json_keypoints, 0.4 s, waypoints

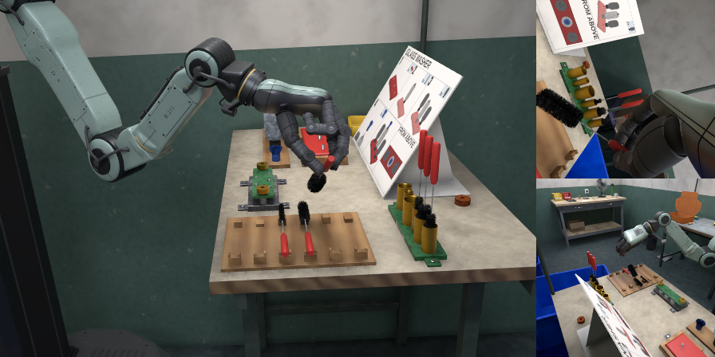R 710 -272 1026, 38 -49 -79, 91 34 23, 9, tips 19 42 149, 31 69 150, 8 69 150, -14 51 68. Base. Camera 713 -1136 1349, -11 92 -38, 99 10 -5
{"arm": {"points": [664.6, -213.9, 1120.5, 697.2, -277.4, 1022.9, 723.3, -267.5, 1029.4], "thumb": [19.5, 41.5, 148.6], "index": [30.7, 69.2, 150.0], "middle": [8.4, 69.4, 149.6], "ring": [-13.8, 51.3, 67.5]}, "base": [0.0, 0.0, 0.000]}

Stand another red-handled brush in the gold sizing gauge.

{"arm": {"points": [706.1, -165.4, 1130.1, 753.7, -249.8, 1058.6, 771.2, -240.8, 1062.4], "thumb": [19.5, 48.1, 146.6], "index": [29.8, 65.2, 148.5], "middle": [7.9, 66.2, 148.0], "ring": [-13.8, 51.1, 67.6]}, "base": [0.2, 0.0, 0.000]}
